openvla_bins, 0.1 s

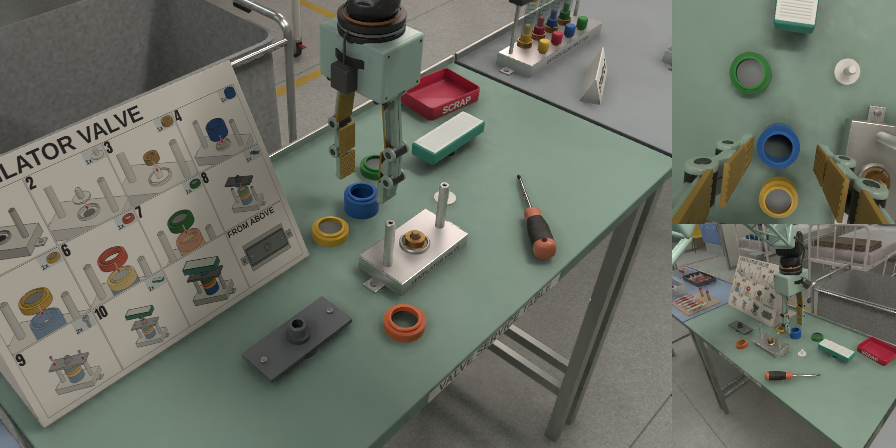R 46 -76 1099, 0 75 66, 71 47 -53, 74. Camera 736, 0 -75 -66

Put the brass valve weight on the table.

136 134 115 128 128 128 69
